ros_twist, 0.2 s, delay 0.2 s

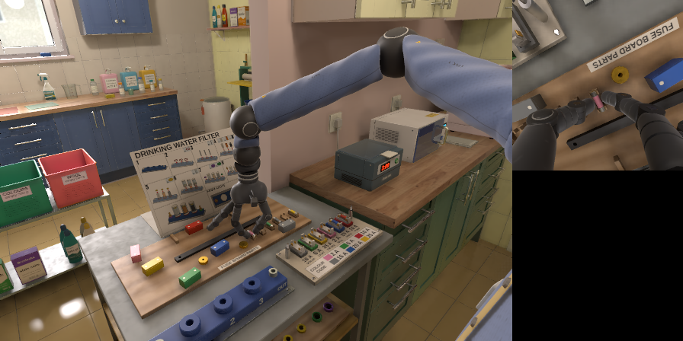R 786 -138 24, 0 0 -100, 45 89 -1, 65, tips 0 -16 175, 15 15 178, -15 129 153. Base. Camera 107 310 596, 75 -52 -41, -59 -81 -4

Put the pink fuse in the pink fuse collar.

twist: {linear: {x: 0.000, y: 0.000, z: 0.000}, angular: {x: 0.00, y: 0.00, z: 0.00}}
gripper: {position: 0.061}
thumb: {thumb_x: 0.000, thumb_y: 0.015, thumb_z: 0.005}
index: {index_x: 0.000, index_y: -0.039, index_z: -0.015}
middle: {middle_x: 0.000, middle_y: 0.000, middle_z: 0.000}
cmd_vel: {linear: {x: 0.000, y: 0.000}, angular: {z: 0.00}}
